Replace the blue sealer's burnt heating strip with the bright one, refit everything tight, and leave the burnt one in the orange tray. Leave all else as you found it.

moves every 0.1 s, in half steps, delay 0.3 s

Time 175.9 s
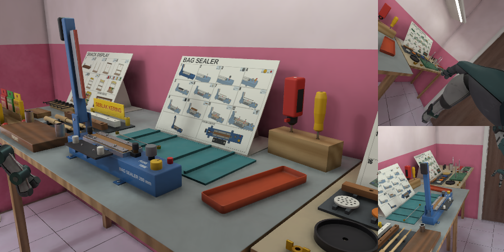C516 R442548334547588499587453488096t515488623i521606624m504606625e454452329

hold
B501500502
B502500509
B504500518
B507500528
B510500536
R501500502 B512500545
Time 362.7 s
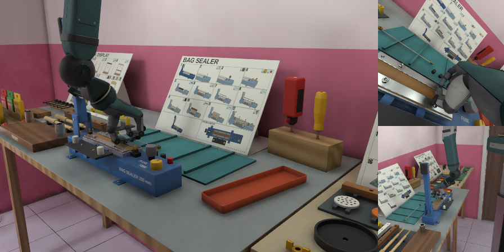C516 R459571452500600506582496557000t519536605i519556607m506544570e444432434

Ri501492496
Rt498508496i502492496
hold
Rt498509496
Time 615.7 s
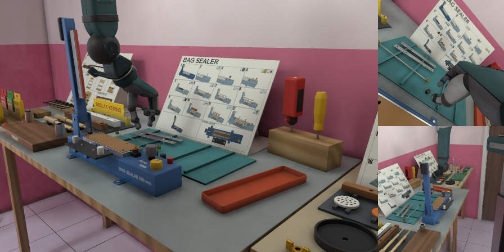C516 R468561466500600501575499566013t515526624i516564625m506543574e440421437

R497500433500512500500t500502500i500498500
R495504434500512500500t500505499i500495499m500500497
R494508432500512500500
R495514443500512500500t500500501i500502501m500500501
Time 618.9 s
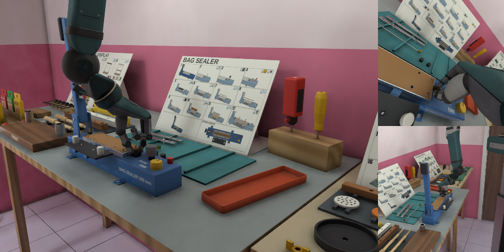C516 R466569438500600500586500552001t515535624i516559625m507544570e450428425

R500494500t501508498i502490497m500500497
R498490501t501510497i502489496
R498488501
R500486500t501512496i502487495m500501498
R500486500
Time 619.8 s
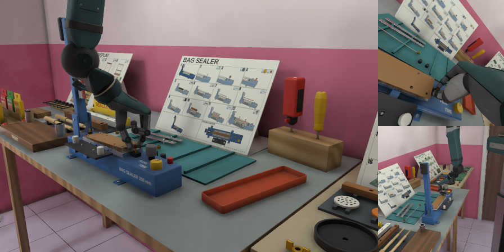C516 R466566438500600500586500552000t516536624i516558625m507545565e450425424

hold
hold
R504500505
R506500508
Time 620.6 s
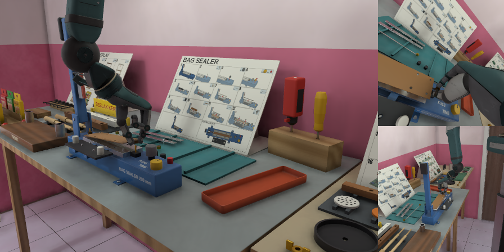C516 R467563439500600500586500552000t516536624i516558625m507545563e450423424

R500506500
R500506500
hold
hold
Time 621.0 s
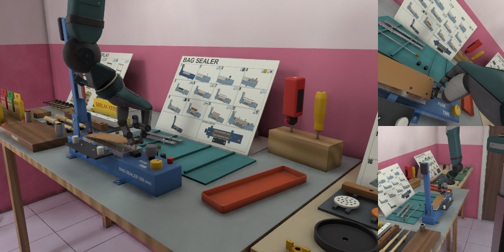C516 R467564439500600500586500552000t516536624i516558625m507545563e450423424

hold
Rt500506498i501493498
Rt500501500i500499500
Rt500498500i500502500
Rt500496500i500504500
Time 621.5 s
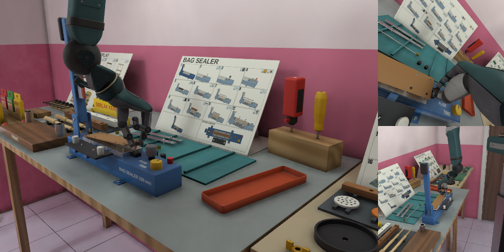C516 R467564439500600500586500552000t516536624i516558625m507545563e450424424

hold
hold
Rt500498500i499502500m500498503
Rm500499507
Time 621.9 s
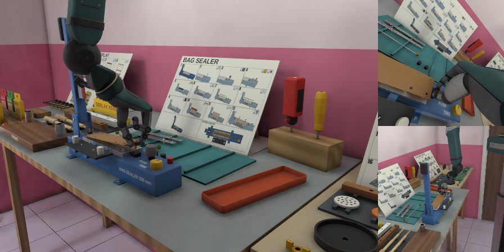C516 R467564439500600500586500552004t516533624i516561626m507545563e450424424

Rm500499509
Rt499499501
Rm499500504
Rm499500502
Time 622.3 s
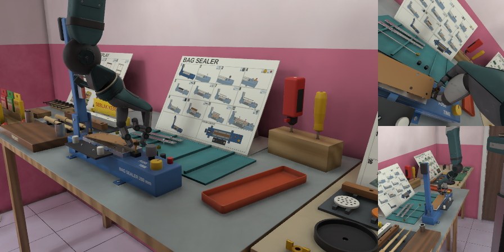C516 R467564439500600500586500552007t516531624i516564626m507543567e450424424

Rm500501502
R500496500
R500488500
R500480500
R498478501
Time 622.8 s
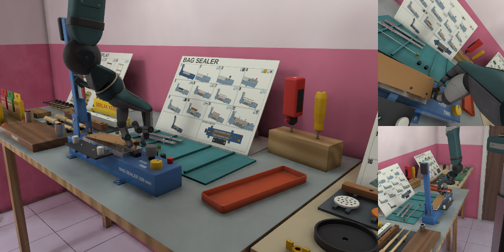C516 R467564439500600500586500552008t515530625i516564626m507544574e450423424

R491480504500498500500
R481486511500494500500
R470490516500492500500
R466490521500490500500
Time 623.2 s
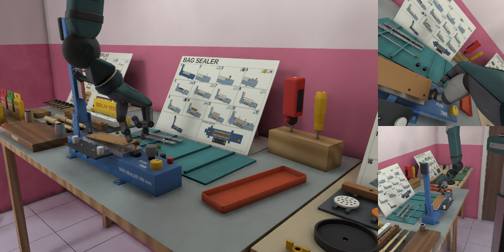C516 R467560439500600500585500552009t515530625i516564626m507544574e449420424

R471492518500492500500
hold
R495500503
hold
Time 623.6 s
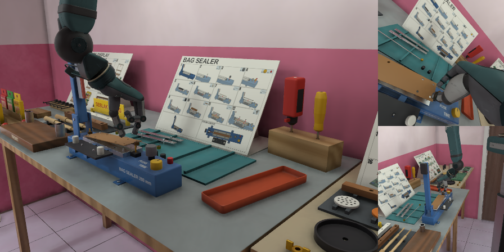C516 R460558443500600500582500557009t515530625i516564626m507544574e446418428

hold
Rt500498500i500502500m499500501
Rt500490501i500512502m499501510
Rt500475502i501526502m498513534
Rt500464499i504534499m498540547
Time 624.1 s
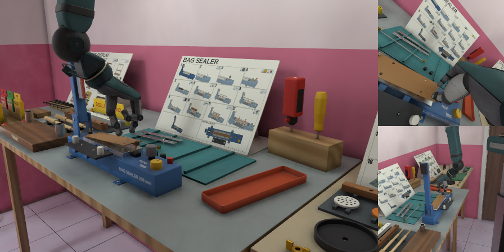C516 R460558443500600500582500558009t515530625i516564626m507544574e446418429

Rt500467497i508530497m499554540
Ri506518496m502549519
Ri505508498m502529503
Rm502513499
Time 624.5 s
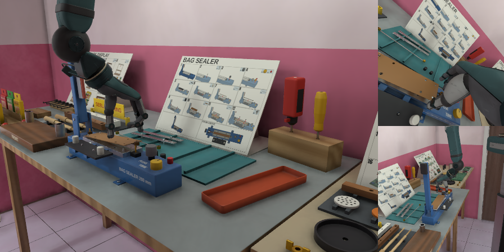C516 R460558443500600500582500558061t515503626i518593627m504565616e446418429

Ri501501500
Rt500501501i500497501m500498500
R490502511500494500500t500513501i500484501m500488500
R477508526497488499500t500512501i500486501
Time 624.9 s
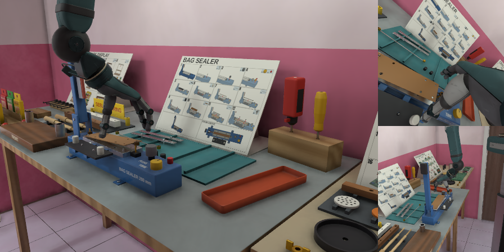C516 R460558443500600500582500558096t515488623i524606624m506606625e446418429

R467512538497482499500t500513501i500488500m500489500
R462512542497480499500m500495500
R461510545497480499500t500505499i500497500m500495500
R460512543497480499500t500501499m500496500
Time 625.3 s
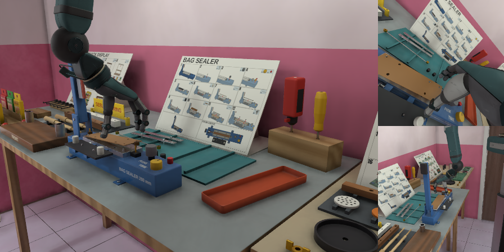C516 R456559447501600499577500563076t515501626i524591625m506594625e443419433

R462512542497480499500m500499500
R466510540497482499500t500504500i500496500m500497500
R476506529498488501500t500501500i500499500m500499500
R486504513
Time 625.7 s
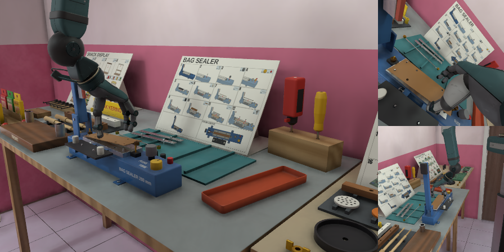C516 R449562455502600497569501572069t515505625i524588625m506589625e439420438

R495500504500498500500i500502500
Ri500501500
hold
hold
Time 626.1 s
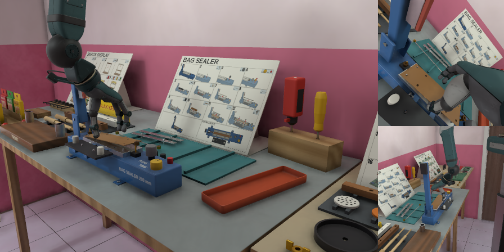C516 R445563459502600496564502577066t515506624i524587625m506588626e434422443

R496508502497496499500
R494518505496492497500
R494522507496492497500
R497520504
R500512500
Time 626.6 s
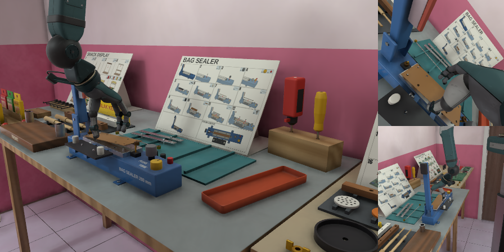C516 R445564460503600495561502579067t515506624i524588625m506588626e434423443

R500506500
hold
hold
hold
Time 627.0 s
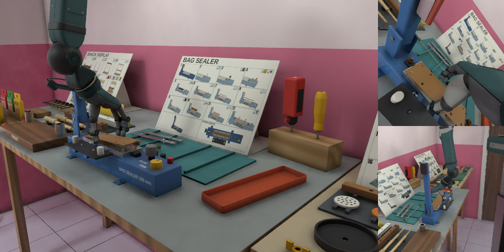C516 R445567460504600494560503580067t515506624i524588625m506588626e434426444

Rt500505500i500495500m500495500
hold
Rt500505500m500495500
Rt500505500i500495500m500495500
Rt500504500m500496500
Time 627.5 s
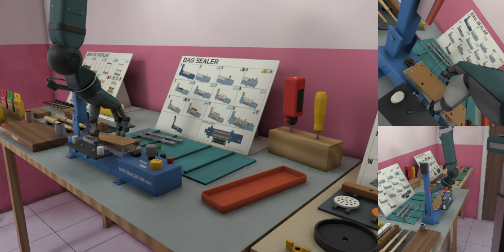C516 R445567460504600494560503580063t515508624i524585625m506586626e434426444

Rt500499500i500499500m500499500
Rt500505500i500498500m500499499
Rt500510499i500496500m500496499
Rt501514499i499494500m500495499
Rt501512499i499494499
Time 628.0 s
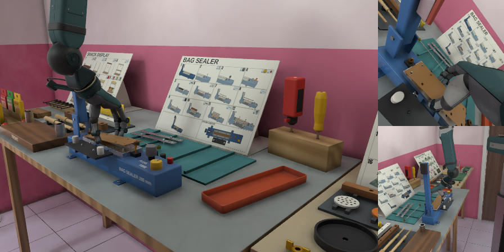C516 R445567460504600494560503580053t515512624i524581626m506580625e434426444

Rt501513499i499491499m500493499
hold
hold
R499498498501502502500t500514498
R499498498502506504500
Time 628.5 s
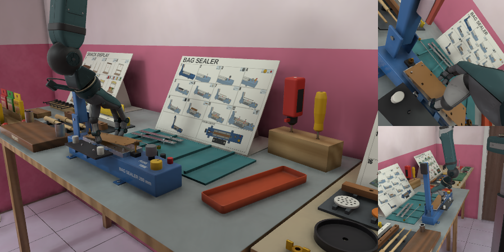C516 R445567460504600494560503580052t516513624i523581625m506579625e434426444

R499498498
hold
R498498501
Rt500513499i500493500
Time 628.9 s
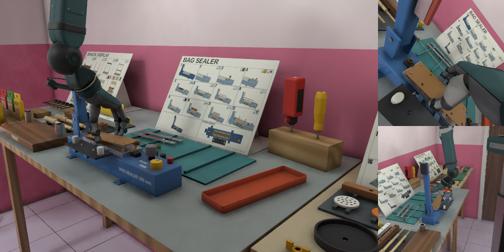C516 R444567460502600495562503579051t515513624i523580625m506579625e434426444

hold
hold
R500498500502502499500
R499496498
R499496498501502502500t500512499m500495499
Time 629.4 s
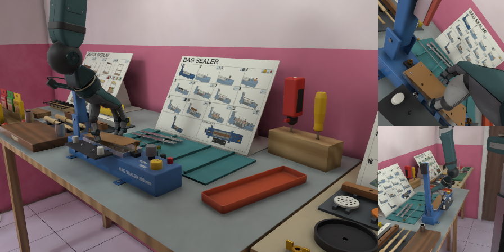C516 R444567460502600495562503579052t515513624i524581626m506579625e434425444

R500494500i499494499
R500496500500500500500t500511499
R500498500
hold
